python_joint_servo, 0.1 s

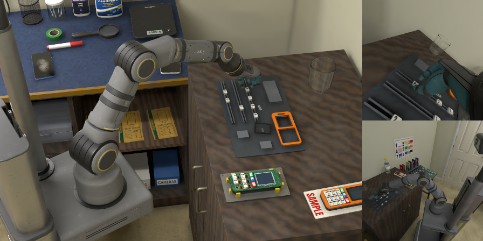R joints -15 32 -7 86 -20 27 52, 624 74 34, 7 16 -98, 91 -41 0, 7, tips 13 25 104, 13 54 106, 5 37 62. Torso joints 492. Base. Camera -300 -1044 1305, 37 61 -70, 85 -53 -1
arm.servo_j([-0.264, 0.559, -0.130, 1.508, -0.343, 0.477, 0.916])
arm.gripper.move(0.007)
arm.move_thumb(0.013, 0.025, 0.104)
arm.move_index(0.013, 0.054, 0.106)
arm.move_middle(0.005, 0.037, 0.062)
torso.move(0.492)
base.move(0.000, 0.000, 0.000)

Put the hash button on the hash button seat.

arm.servo_j([-0.269, 0.567, -0.135, 1.512, -0.346, 0.467, 0.923])
arm.move_index(0.013, 0.054, 0.105)
